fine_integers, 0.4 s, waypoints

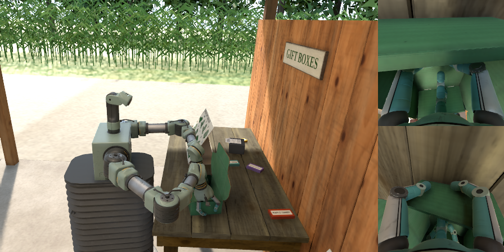R 490 -271 29, 33 6 -94, -83 50 -26, 48, tips 0 -32 146, 27 15 146, -29 17 146. L 478 -117 20, 13 -21 -97, 87 49 1, 29, tips 0 23 146, 18 -11 145, -20 -12 147. Base. Camera 168 -1367 904, 17 92 -36, 99 -16 5
48976,-27119,2920,-14219,24246,-1673,4759,0,-3161,14602,2655,1488,14586,-2867,1702,14643,47820,-11666,1979,14752,25146,-1742,2867,0,2310,14623,1790,-1052,14476,-1986,-1189,14672,0,0,0

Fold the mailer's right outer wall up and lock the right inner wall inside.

49062,-27155,2860,-14216,24256,-1685,2586,0,-2885,14623,2240,1342,14583,-2367,1414,14550,47521,-11421,818,14866,25224,-1634,5460,0,2354,14671,5366,-2583,15075,-2047,-1166,14648,13,-4,-3
